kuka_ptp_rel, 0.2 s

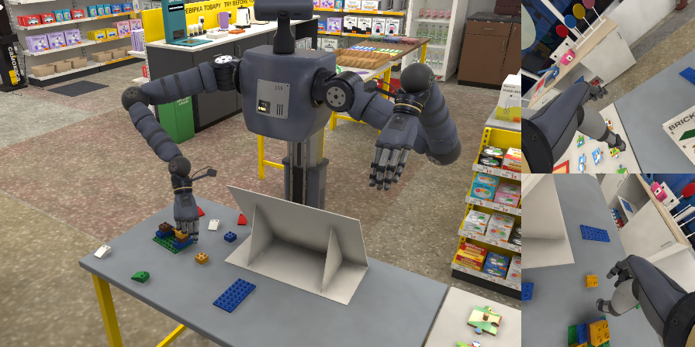R joints 76 44 -119 112 30 -31 53, 438 -100 90, 0 0 -100, 65 76 -1, 30, tips 15 15 124, 15 78 125, 6 43 74, -10 40 66, -21 39 59. L joints -3 67 48 119 78 -103 12, 381 476 443, 0 0 -100, -100 0 0, 96, tips 15 12 123, 21 -106 124, 4 -106 125, -13 -107 122, -28 -104 102. Torso joints 777. Base. Camera 1286 760 907, -73 -51 -45, -56 83 -2

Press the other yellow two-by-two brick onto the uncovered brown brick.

R: PTP_REL {A1 3.58, A2 -4.65, A3 -5.51, A4 -4.57, A5 5.26, A6 7.78, A7 -6.85}
R: GRIP(30.8)
L: PTP_REL {A1 -0.02, A2 -0.01, A3 -0.04, A4 -0.05, A5 -0.03, A6 0.05, A7 -0.04}
